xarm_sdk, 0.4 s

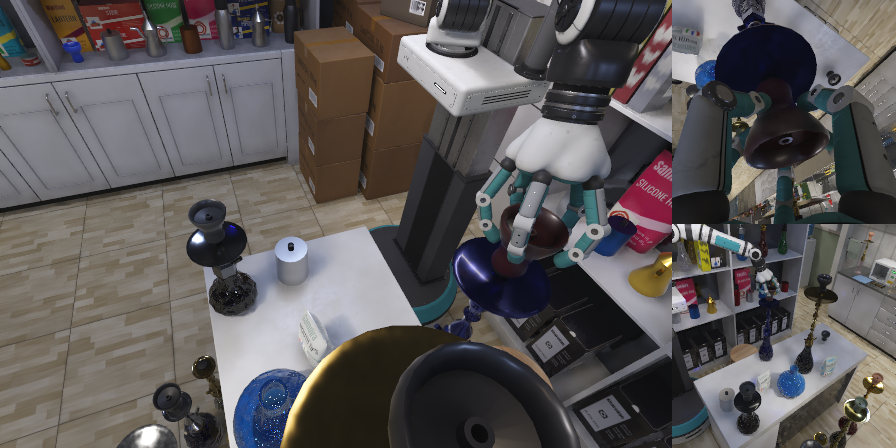R 388 660 593, 17 35 -92, 40 83 39, 69, tips 0 -34 145, 33 -10 146, 26 37 146, -27 38 147, -35 -11 146. Camera 733 839 929, -27 -61 -74, -94 35 5
arm.set_servo_cartesian([388.4, 660.3, 593.2, 157.2, 0.1, 154.2])
arm.set_gripper_position(369)
arm.move_thumb(0.0, -34.5, 144.6)
arm.move_index(32.6, -9.6, 146.0)
arm.move_middle(26.4, 37.2, 146.4)
arm.move_ring(-27.0, 38.1, 146.7)
arm.move_little(-35.2, -10.7, 146.1)

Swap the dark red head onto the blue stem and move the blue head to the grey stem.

arm.set_servo_cartesian([388.3, 660.5, 592.0, 157.2, 0.1, 154.2])
arm.set_gripper_position(472)
arm.move_thumb(0.0, -50.6, 145.8)
arm.move_index(47.2, -14.8, 146.2)
arm.move_middle(32.8, 44.8, 146.0)
arm.move_ring(-33.0, 45.9, 146.3)
arm.move_little(-47.9, -15.5, 146.4)
